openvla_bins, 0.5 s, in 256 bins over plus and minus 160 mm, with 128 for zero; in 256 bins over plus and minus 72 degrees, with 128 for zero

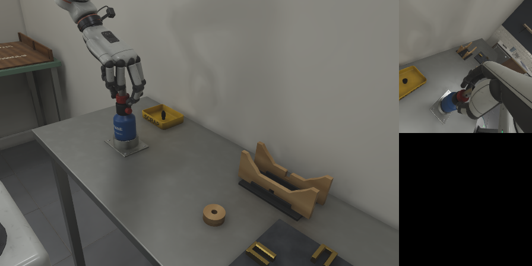R -221 -110 885, -6 87 49, 85 30 -43, 45, tips 21 33 177, 34 99 178, 9 100 179, -14 58 88, -31 56 80. Base. Camera 525, 5 -87 -50

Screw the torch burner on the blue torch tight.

128 128 128 133 44 80 85 128 128 128 128 129 128 128 128 127 128 126 132 128 127 131 128 128 128
